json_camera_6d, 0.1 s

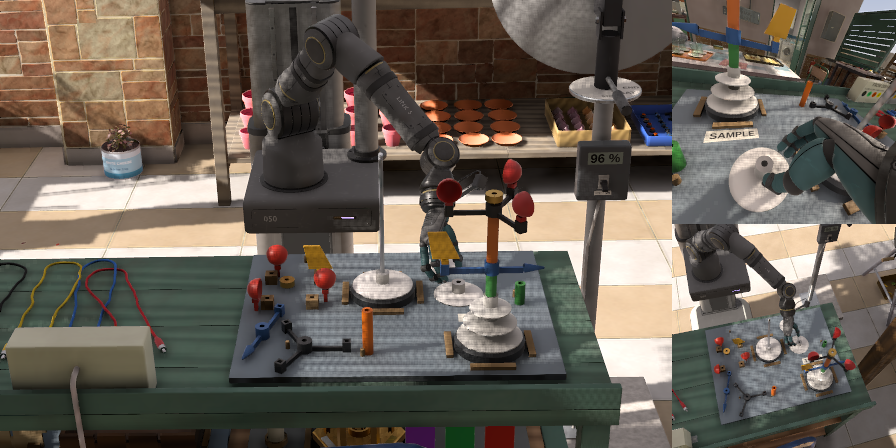R 204 84 2004, 40 91 9, -66 36 -66, 35, tips 13 17 105, 17 64 106, 3 64 105. Base. Camera 1891, -3 -89 -45
{"arm": {"position": [0.204, 0.084, 2.004], "rotation": [0.629, -0.207, -0.749, -0.665, 0.356, -0.657], "gripper": 0.035, "thumb": [0.013, 0.017, 0.105], "index": [0.017, 0.064, 0.106], "middle": [0.003, 0.064, 0.105]}, "base": [0.000, 0.000, 0.000]}

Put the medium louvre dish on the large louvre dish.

{"arm": {"position": [0.215, 0.101, 2.002], "rotation": [0.634, -0.205, -0.746, -0.665, 0.348, -0.661], "gripper": 0.026, "thumb": [0.013, 0.021, 0.105], "index": [0.017, 0.058, 0.106], "middle": [0.003, 0.059, 0.105]}, "base": [0.000, 0.000, 0.001]}
